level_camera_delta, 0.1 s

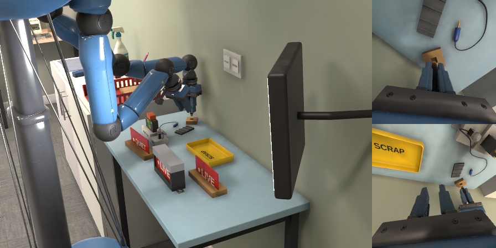R -36 650 1742, 30 87 40, -81 0 59, 25. L -14 756 2000, 0 100 0, -82 0 57, 13. Base. Camera 824, -2 38 92, 100 5 0

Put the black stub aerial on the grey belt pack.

R500500500 L491486514500494500487 B500500500
